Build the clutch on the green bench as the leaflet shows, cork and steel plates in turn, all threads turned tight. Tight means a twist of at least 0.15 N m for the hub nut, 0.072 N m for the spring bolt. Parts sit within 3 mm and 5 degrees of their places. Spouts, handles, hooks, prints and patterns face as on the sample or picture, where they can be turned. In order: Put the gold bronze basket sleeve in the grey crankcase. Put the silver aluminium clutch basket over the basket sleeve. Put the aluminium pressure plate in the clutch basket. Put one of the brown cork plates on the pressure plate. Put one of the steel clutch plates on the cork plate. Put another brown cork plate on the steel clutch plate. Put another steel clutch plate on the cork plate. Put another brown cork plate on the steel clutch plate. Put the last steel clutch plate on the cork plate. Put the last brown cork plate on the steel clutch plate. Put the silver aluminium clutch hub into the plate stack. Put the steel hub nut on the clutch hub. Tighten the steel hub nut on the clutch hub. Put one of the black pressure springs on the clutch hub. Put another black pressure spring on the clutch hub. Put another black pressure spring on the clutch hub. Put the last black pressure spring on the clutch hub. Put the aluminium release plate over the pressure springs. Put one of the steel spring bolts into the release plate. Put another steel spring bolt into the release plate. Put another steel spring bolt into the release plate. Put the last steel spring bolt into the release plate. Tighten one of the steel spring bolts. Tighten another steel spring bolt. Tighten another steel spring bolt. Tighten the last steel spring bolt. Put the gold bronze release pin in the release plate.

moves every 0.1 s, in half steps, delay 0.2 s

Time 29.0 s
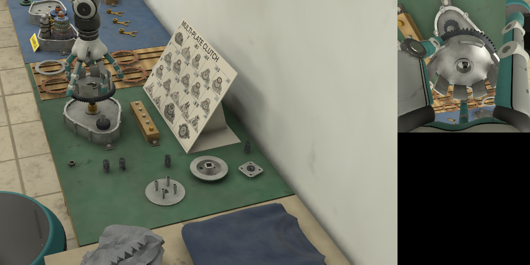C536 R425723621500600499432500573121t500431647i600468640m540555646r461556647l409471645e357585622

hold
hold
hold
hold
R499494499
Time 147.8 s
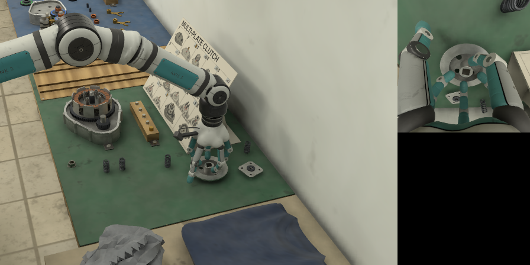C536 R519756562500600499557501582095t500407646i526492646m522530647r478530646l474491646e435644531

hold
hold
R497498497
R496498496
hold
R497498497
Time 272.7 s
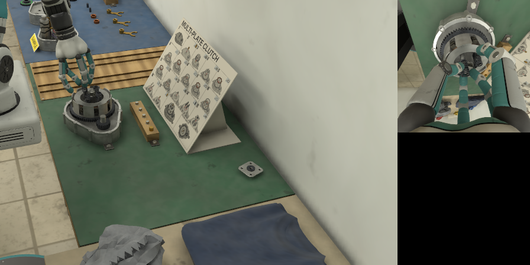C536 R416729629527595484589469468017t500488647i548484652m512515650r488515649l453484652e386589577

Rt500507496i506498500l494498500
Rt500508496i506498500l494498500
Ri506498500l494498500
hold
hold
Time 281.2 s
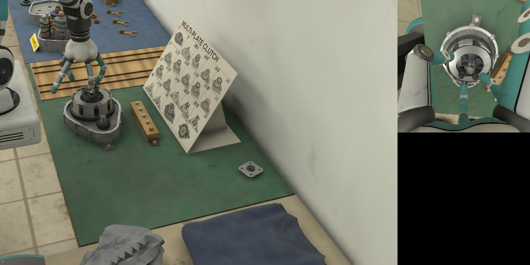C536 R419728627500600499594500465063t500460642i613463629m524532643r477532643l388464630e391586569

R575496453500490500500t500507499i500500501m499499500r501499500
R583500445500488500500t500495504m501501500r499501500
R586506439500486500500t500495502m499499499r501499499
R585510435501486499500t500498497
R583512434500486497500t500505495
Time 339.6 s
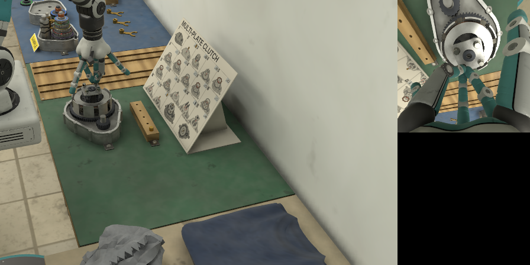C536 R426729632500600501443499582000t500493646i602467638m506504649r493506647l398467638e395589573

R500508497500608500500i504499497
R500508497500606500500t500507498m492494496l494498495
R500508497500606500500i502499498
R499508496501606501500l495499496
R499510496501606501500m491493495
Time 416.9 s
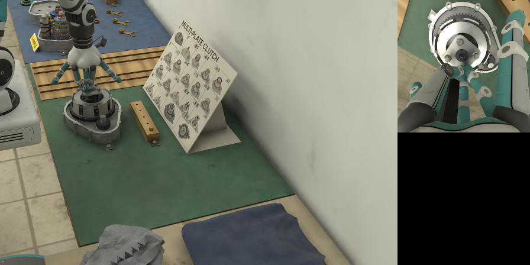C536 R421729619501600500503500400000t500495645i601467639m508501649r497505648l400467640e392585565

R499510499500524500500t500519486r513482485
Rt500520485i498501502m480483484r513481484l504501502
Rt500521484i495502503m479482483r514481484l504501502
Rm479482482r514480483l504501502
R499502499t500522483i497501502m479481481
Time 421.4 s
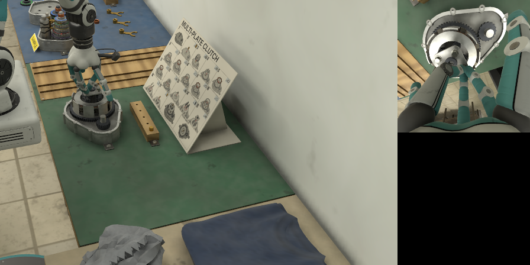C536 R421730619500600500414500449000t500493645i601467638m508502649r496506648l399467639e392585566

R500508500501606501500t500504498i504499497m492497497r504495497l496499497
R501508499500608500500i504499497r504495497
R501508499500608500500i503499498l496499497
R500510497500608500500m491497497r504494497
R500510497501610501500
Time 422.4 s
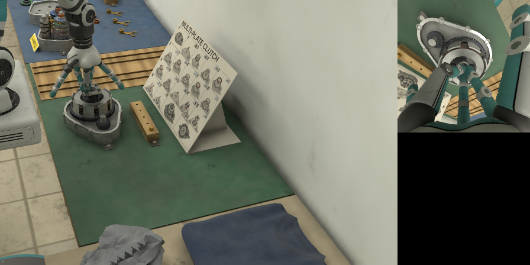C536 R421730620501600501480499598000t500493646i606466635m508501649r496505648l394466635e392585565

R500512494500610500500i499500501m490496495r506493495l501500501
R500512494500608503500t500505498m491497496r505494496
R497514494500608503500i499500501
R497514494499608501500l499500500
R497514494499608501500i501500499
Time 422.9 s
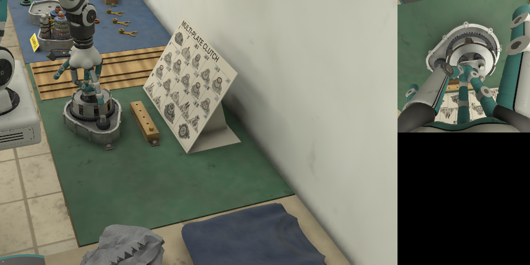C536 R422730620500600501564499577000t500493646i606466635m508501650r496505648l394466635e392585566

R497514494500608500500
R497514494500610500500l498499498
R497514497500610503500
R497514497500608503500
R497516497499608501500l501500500
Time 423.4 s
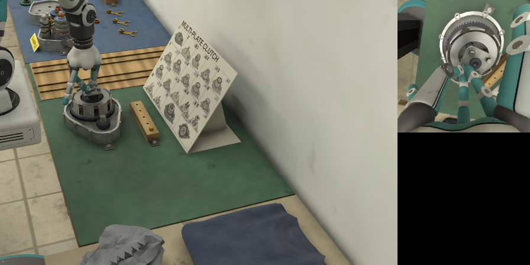C536 R422730619501600501598499478000t500494646i607466634m508502650r496506649l393465634e392585566

R497516497500610500500m490496496l502501501
R497516497501610501500t500505497i499500501m489495495r505492495l503501502
R497516497501608501500t500506496i498500501r506491494l502501502
R497516497499606501500t500507496i498501502m488494494r506490494l502501502
R496516499499594501500t500508495i498501502m487493493
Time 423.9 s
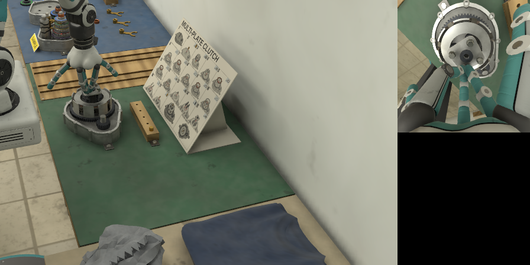C536 R422730619500600501535501406000t500494645i607466634m509501650r497506648l394466635e392585566

R497514500501574501500i498501502m486493493r506489494l502501502
R499514499501544501500t500509494r506488493l502501501
Rt500508495r504489494l502501501
R497514500500504500500t500504498m488497496r502492497l501500500
Ri500500499l499499499
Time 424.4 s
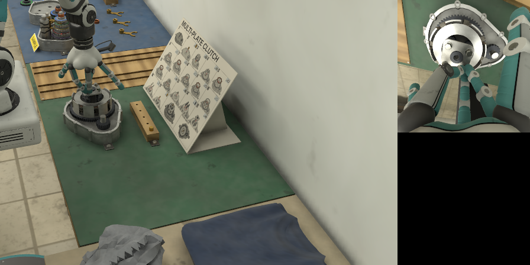C536 R422730619500600500473501404000t500494645i604467637m510500649r499506648l397467637e392585566

Rt500503498i501499499m489498496r501493497l498499499
R497512500i502499498l497499498
R497496500i503499498
R497480500500496500500
R500480500500470500500t500504498l499500499
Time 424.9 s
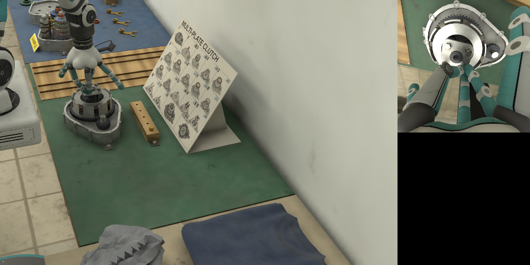C536 R421730619500600500472500404000t500494645i605466636m510500650r499506648l395466636e392585566

R500488497500442500500t500505498m490496496r504493496
R501498496500418500500t500506497i499500500m489495495r505493495
R501500499500404500500i499500501r506492495l501500501
R503500500500398500500t500507496i498500501m488494494r506491494
R504498499500396500500t500508495m488493493l502500502
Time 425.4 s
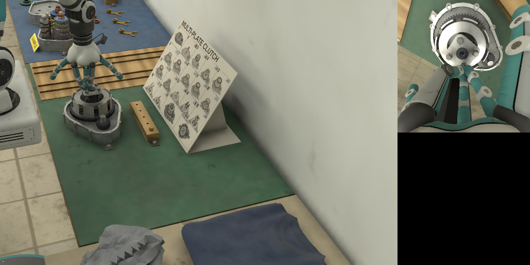C536 R421727619500600500519500402000t500494646i605466635m508501650r496506649l394466635e391584563

R504498499500396500500t500503498i494502504m490497496r504494496l506502504
R506498500500396500500t500501499i494502504m492499497r503496497l506502504
R506500500500396500500i496502503m492499498l504502503
R506500500500396500500t500501499i499501501
R507498501500396500500l499500500
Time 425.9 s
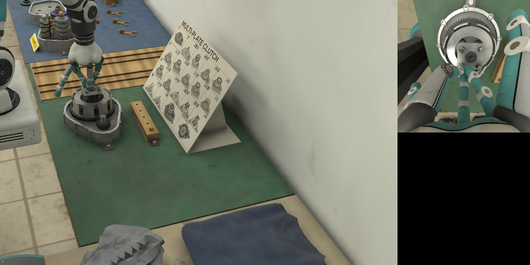C536 R423727620500600500591500460000t500494645i600467639m508502650r496506649l400467639e391585564

R507498501500396500500i501499499
R507498501500396500500i501499499l499499499
R507498501500396500500m493499497l499499499
R507500501501396499500r503496497
R508500500501396499500t500501499i501500500
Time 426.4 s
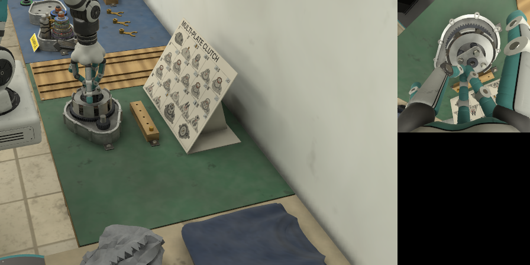C536 R425727621500600500585500552000t500493645i601467639m508502650r496506649l399467639e392585565

R508498500500396500500r503496498
R507498501499396499500
R507500501499396499500m493499498
R507500501500396500500
R507498499500396500500i500500499
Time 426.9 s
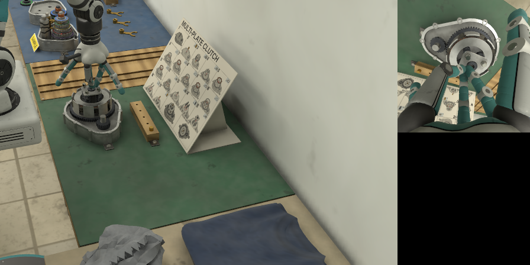C536 R427727621500600500506500600000t500493645i602467638m508502649r496506649l398467638e393586565

R507498499500396500500
R506498500500396500500i500500499
R504498501501396499500
R504498501501396499500
R504498499500396500500i500500501
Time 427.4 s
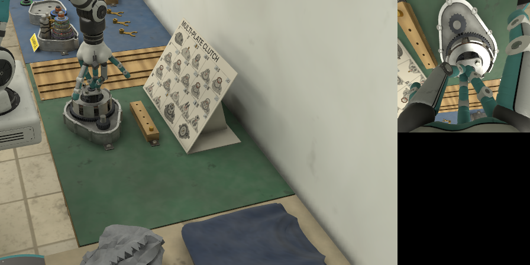C536 R429727622500600500421500561000t500493645i601467638m508502650r496506649l398467638e395586566

R504498499500396500500
R503498500501396499500
R503498500501398499500
R501498499499406499500
R500500497499420499500
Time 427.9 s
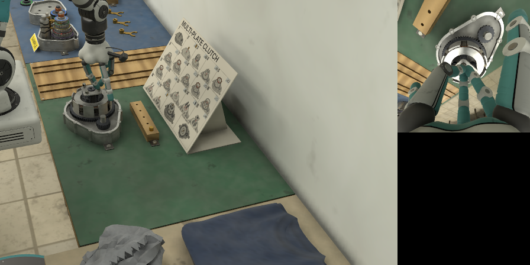C536 R430727623500600501405500470000t500493645i602467638m508502650r496506649l398467638e395586566

R500500497500448500500i500500499
R499498496501478501500
hold
Ri501500500
hold
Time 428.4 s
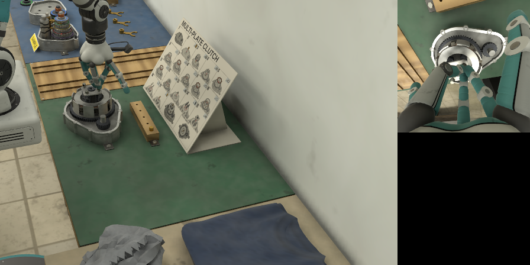C536 R430727623500600500431500428000t500493645i601467638m508502650r496506649l398467638e395586567

R499506499
R500516497
R500516497500522500500r502496498
R500510497500550500500r502496497
R501510499500578500500
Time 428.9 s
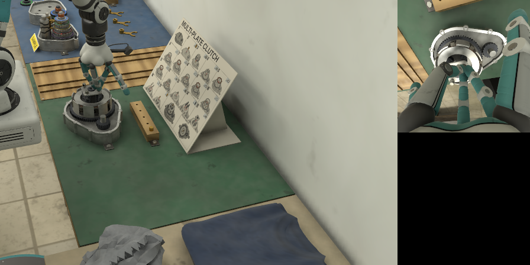C536 R430728623500600500429500429000t500493645i602467638m508502649r496505649l398467638e396587568

R501508499500596500500
R500508500500604500500m493501498
R500508500500606500500
R501508499500608500500r503497498
R501508499500608500500t500504498i502499498m492498497r504495497l498500499
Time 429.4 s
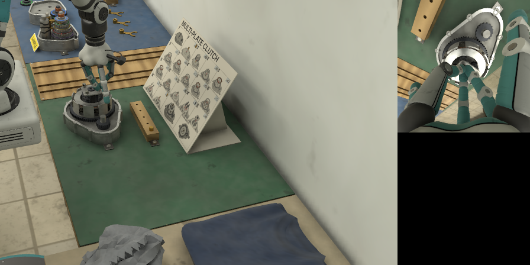C536 R430729623500600500400500500000t500493645i602467638m508501649r495505648l398467638e396587568

R500508497500606500500i503499498m491498497l497499498
R501508496500606500500i504499497l497499497
R501508496500608500500l497499498
R501508496500608500500m491498497r504494497
R501508496500606500500t500504499m490497497r505494497
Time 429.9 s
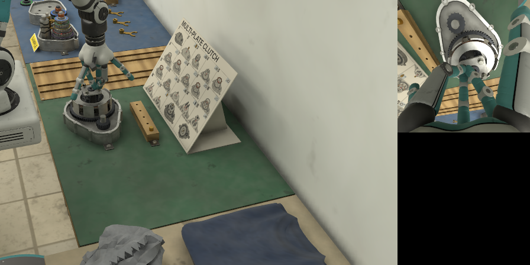C536 R430729623500600501445500583000t500493645i605466636m508501649r496505648l396466636e396587568

R500508494501606501500l498499498
R499508496500608503500i501499499
R499508496499608501500
R499510496499608501500
R497508494500606500500
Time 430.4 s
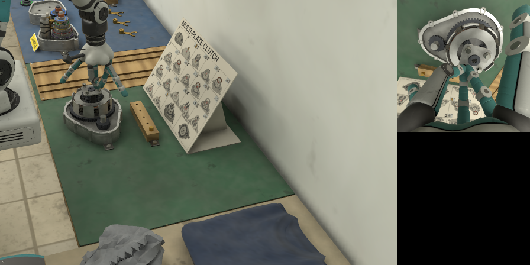C536 R430729623500600501538499592000t500493646i606466635m508501650r496505649l394465635e396587568

R497508494500606500500l497499497
R497510494500608503500
R499510496500608503500
R496508496499608501500
R496508496500606500500
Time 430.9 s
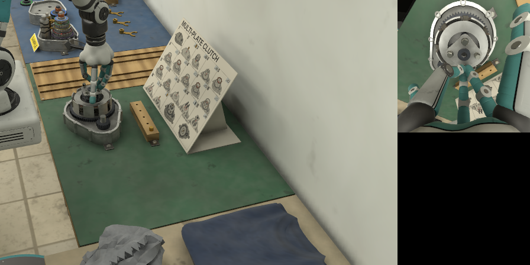C536 R431729623500600501598500520000t500493646i607465635m508501650r496505649l395465636e396587568

R497510497501606501500t500505497
R497510497501608501500t500506497i499500500m490496496r505493496
R497510497501608501500t500507496i499501501m489495495r506493495l496499497
R496510499501606501500i498501501m488494494r506492494l497499497
R496510499500606503500t500508495i498501501m488493494r507491494
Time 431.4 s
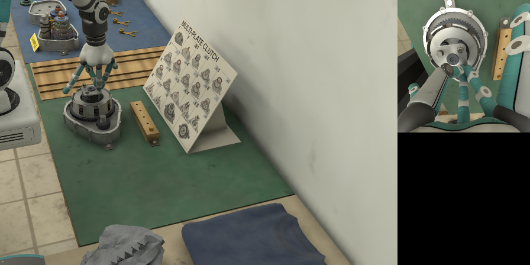C536 R431729623501600501571500430000t500494646i606465635m508501650r496505649l395466636e396587568

R497510500500608503500t500509495i498501502m487493494r507490494l499500499
R497508500500602500500t500509494i499500501m486492492r507489493l503501502
R499510499500588500500t500510494i498500501m486491492r508489493l505502504
R499510499500564500500t500511493i498501502m486491492r508488492
R500508500501532501500t500512493i498501501m485491492r509488492l504501503
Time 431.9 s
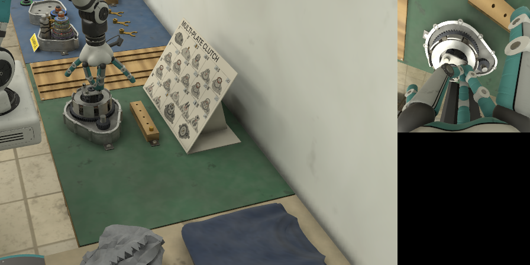C536 R430729622500600500485500401000t500494646i604466636m508500649r497505649l394465635e396587568

Rt500513491i498501501m485491491r509487491
R500508500501502499500t500514491i498501501m484490491l502501501
Ri499500501m483489490r510486490l502501501
Rt500515490i499500501m483488489r510485489l502501501
Rt500516489i498500502m482487488r511484488
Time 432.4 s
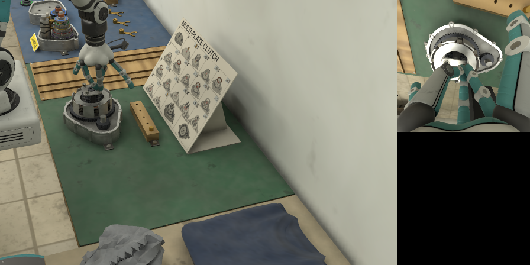C536 R430729622501600500464500407000t500494646i601467638m509500650r497505648l399467639e396587568

R500504500t500517489l502501501
R500496500t500517488i498501501m481486487r512483487
R500490500500488500500i499501500l502501501
R499492499500460500500l501500501
R500494497500430500500t500517488i499500501m481485486l501500501
R500498497500410500500t500518487i498500501m481484485r513482486
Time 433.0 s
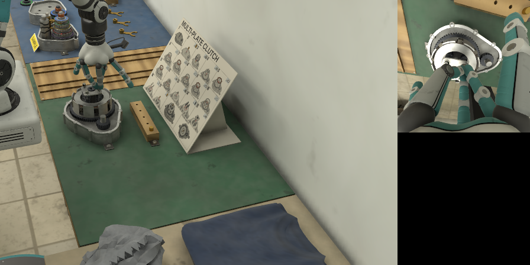C536 R430728623501600500467500405000t500495645i598468641m508500650r497505649l402468640e395587567

R500498497500398500500m480484485r513481485l502501501
R497500497500394500500t500519486i497501501m480483484r513480484
R497498497500394500500i497501502l503501502
R500498497500396500500t500513490i493502503m484489489r510486489l507502503
R500498497500396500500t500506495i493502503m488495494r506491494l507502503
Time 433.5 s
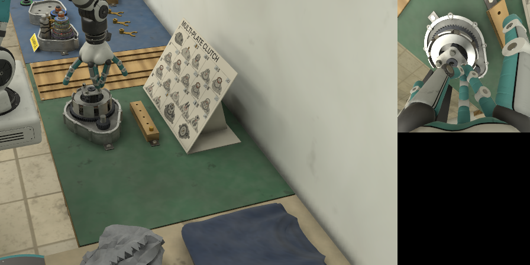C536 R430727623500600500547500412000t500495645i596469641m508500649r497505649l404469642e395586567

R500500497500394500500t500499499i493502503m492501498r502497498l507502503
R499500499500394500500i499501501m493501498r502498498l502501501
R499498499500394500500t500500499i505499498m493501498r502498498l495498498
R500498497500394500500i509497496l491497496
R500498497500394500500i509497495l490497495
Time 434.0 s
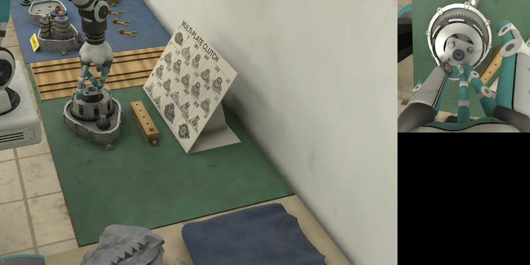C536 R430727623500600500598500480000t500494645i588471645m508501650r496505649l412471645e395587567

R500498497500396500500i507498496l493498496
R499498499500396500500i505499497l495499497
R499500499501394499500l497499498
R500500497501394499500i502499499
R500498497499394499500
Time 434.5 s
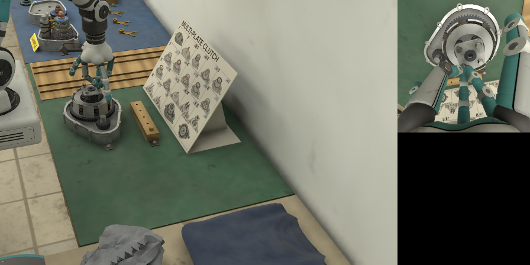C536 R430727623500600500572500570000t500493644i598468640m508502649r496506649l402468640e395586567

R500498497499394499500i501499499l499499499
R499498499500394500500
R497498497500396500500
R500498497500396500500
R500498497500394500500
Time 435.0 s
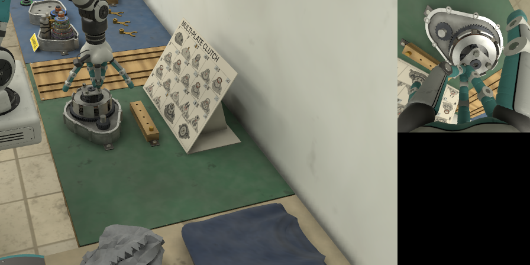C536 R430727623500600500472500596000t500493644i601467638m508502649r496506649l399467638e395587567

R500498497501394499500
R499500499501394499500
R497500497500394500500
R499498499499394499500
R500498497500396500500
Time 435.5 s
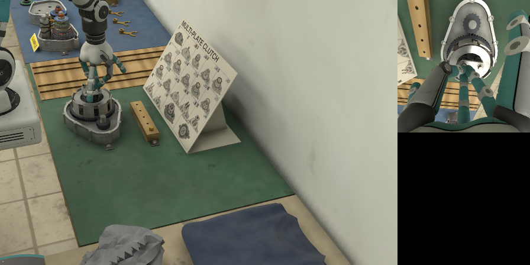C536 R430727623500600501405500531000t500493644i601467638m508502649r496506649l399467638e395586567

R500498497500398500500
R500498497501410499500
R499498499501428499500
R497498497500460500500t500501500
hold
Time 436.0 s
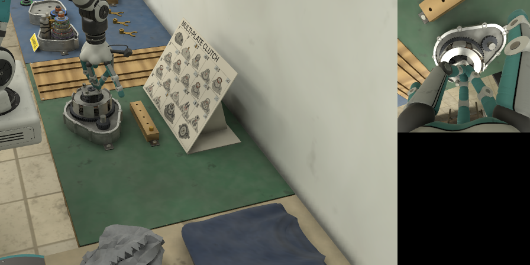C536 R430727623500600500419500442000t500493644i601467638m508502649r496506649l399467638e395587567

R500498497
R500498497500500500500
hold
R500502497
R500510497
R500516497500508500500
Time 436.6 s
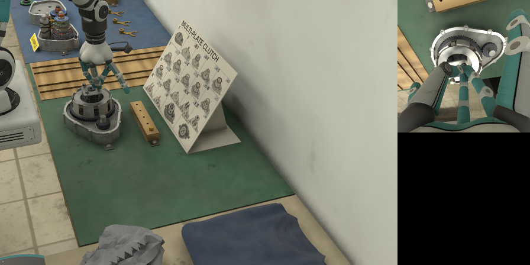C536 R430727623500600500431500428000t500494644i601467638m508502649r496506649l399467638e395587567

R499512499500532500500
R500510497500560500500
R501510499500586500500
R501510499500600500500m493501499r502498499
R500510497500606500500
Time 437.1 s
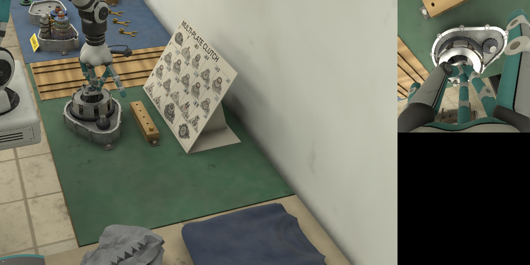C536 R430728623500600500416500446000t500493645i601467638m509501649r497505648l399467638e396587568

R500510497500608500500t500500499
R500510497500606500500r501498499
R500510497500606500500
R501510496500606500500t500501500
R501510496500608500500
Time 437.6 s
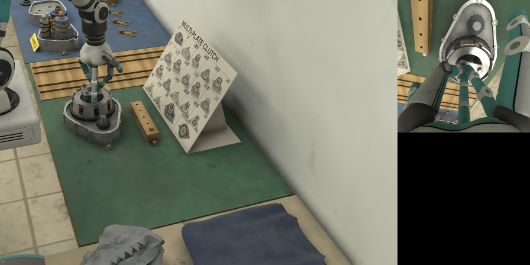C536 R430729623500600500407500536000t500492644i601467638m508501649r497505648l399467638e396587568

R500510494500608500500m494502499
R500510494500606500500
R500510494500606500500
R499510496500606503500
R499510496500606503500
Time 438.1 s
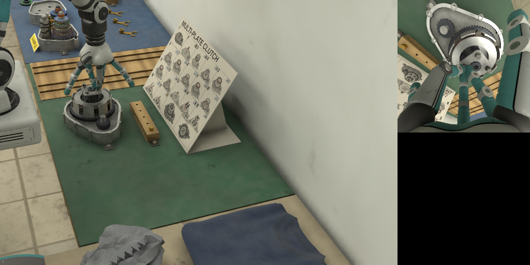C536 R430729623501600501478499598000t500493645i601467638m508501649r496505648l399467638e396587568

R497510494499608501500
R497508494499608501500t500503498i501500500m492499497r503496498l499500500
R497510494500606500500i503499498m491498497l497499498
R497510494500606500500t500504499i503499498l497499498
R496508493500606503500i503499498l497499498
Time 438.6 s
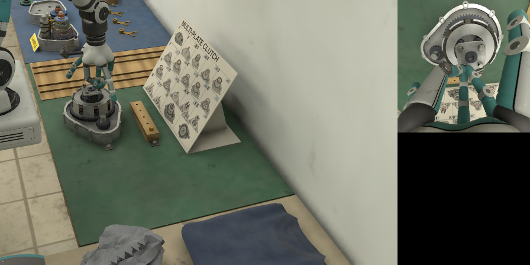C536 R431729623500600501569499573000t500493644i602467638m508502649r496505648l398467638e396587568

R494510494500606503500m491497497r504495498
R496510496500608503500i502500499l498500499
R496510496501608501500i501500499l499500499
R496512496501606501500t500504498i502500498m490496496l499500499
R494512497500606503500i502499498l498499498
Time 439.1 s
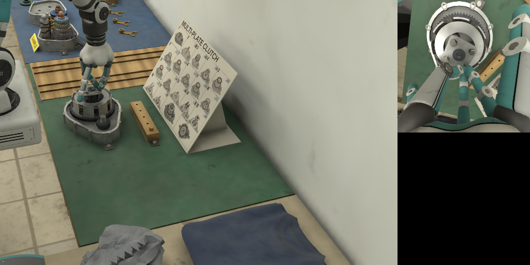C536 R431729623501600500599500484000t500494645i606465635m508502650r496505649l394465635e396587568

R496512499500608503500l499500499
R497512500500608500500
R497512500500606500500
R497512500501604501500t500502500i502499498m491498497r502495498l502501502
R497512500501596501500i501500499m492498497r502496498l503501503
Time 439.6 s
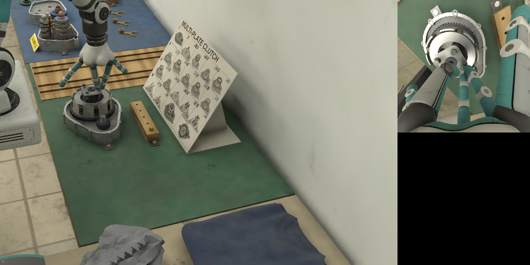C536 R431729622500600500541500409000t500494645i606465635m508502650r497505649l393465634e396587568

R499512501501582501500r501496498l504501503
R499512501500552500500t500502499l502500501
Ri502499498l499500499
R500510500501504499500l501500500
Rt500501499m492497497l502501501
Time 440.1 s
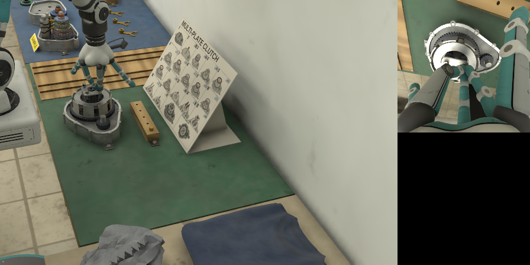C536 R430729622500600500467500406000t500494646i604466637m509502650r498506649l397466637e396587568

Rl503501502
R500502500r500495498
R500494500501498501500t500501499
R500492500501476501500
R499494499500448500500m493498497
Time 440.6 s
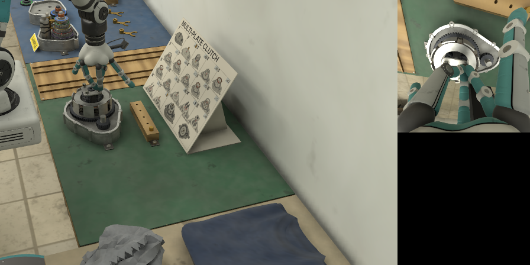C536 R430728623500600500466500406000t500493646i603466638m509502650r496506649l398467638e396587568

R499496496501422499500
R500498497501404499500
R500498497500396500500
R500498497500394500500
R500498497500396500500
